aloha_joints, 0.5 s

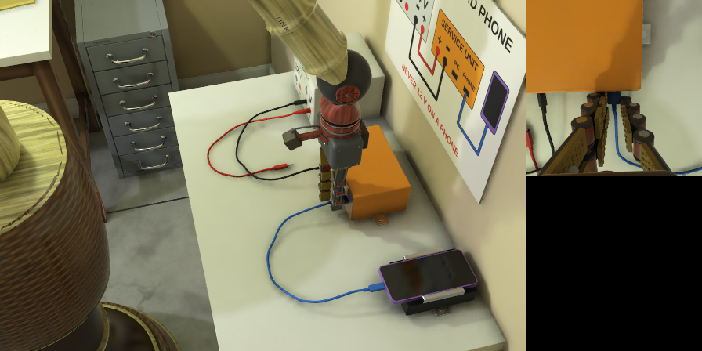R joints 16 33 28 86 0 33 -10, 608 -167 51, 0 0 -100, -11 -99 0, 15. Torso joints 260. Camera 262 -816 921, 21 64 -74, 94 -35 -3
[0.284, 0.567, 0.494, 1.496, 0.006, 0.581, -0.178, 0.11, 0.260]

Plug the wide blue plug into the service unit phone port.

[0.283, 0.563, 0.499, 1.504, -0.002, 0.575, -0.171, 0.19, 0.260]
